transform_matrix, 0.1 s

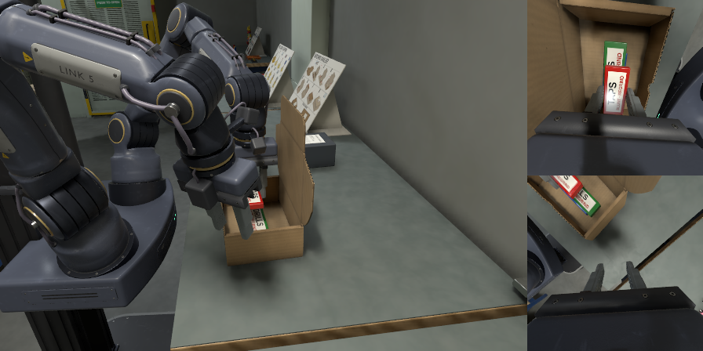R 374 -326 163, 14 22 -97, 84 -54 0, 41. L 400 -93 91, -1 1 -100, -99 -12 1, 39. Base. Camera 419 -777 462, 1 90 -43, 100 -3 -3
right matrix: 0.526 0.839 0.141 0.374 0.810 -0.545 0.216 -0.326 0.258 0.001 -0.966 0.163; gripper: 0.041
left matrix: 0.124 -0.992 -0.009 0.400 -0.992 -0.124 0.006 -0.093 -0.007 0.009 -1.000 0.091; gripper: 0.039
base: 0.000 0.000 0.000

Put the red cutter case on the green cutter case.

right matrix: 0.526 0.839 0.141 0.374 0.811 -0.544 0.216 -0.326 0.258 0.001 -0.966 0.163
left matrix: 0.122 -0.992 -0.004 0.405 -0.992 -0.122 0.002 -0.101 -0.003 0.004 -1.000 0.059; gripper: 0.030
